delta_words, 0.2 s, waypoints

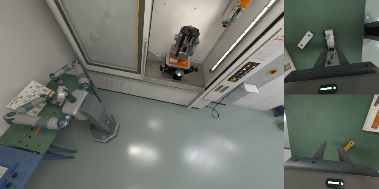R -1158 1382 941, 0 100 0, -98 0 20, 46. L -1137 1411 630, 0 100 0, 98 0 -20, 40. Base. Camera 1460, 5 85 52, 100 -5 0

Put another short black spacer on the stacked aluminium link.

L left 4 up 15 near 14 B500500500
